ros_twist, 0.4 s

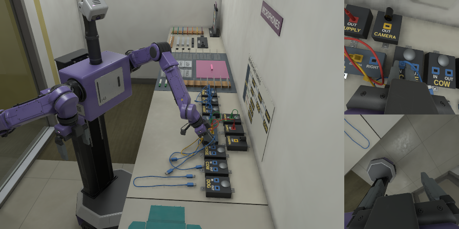R 346 -429 290, 0 0 -100, 0 -100 0, 94. L 657 133 84, 52 28 -80, 47 -88 -1, 15. Base. Camera 1071 -911 951, -44 71 -54, 85 53 0

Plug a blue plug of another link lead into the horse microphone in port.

right_twist: {linear: {x: 0.000, y: 0.000, z: 0.000}, angular: {x: 0.00, y: 0.00, z: 0.00}}
right_gripper: {position: 0.094}
left_twist: {linear: {x: -0.001, y: 0.001, z: -0.025}, angular: {x: -0.02, y: 0.01, z: 0.00}}
left_gripper: {position: 0.000}
cmd_vel: {linear: {x: 0.000, y: 0.000}, angular: {z: 0.000}}
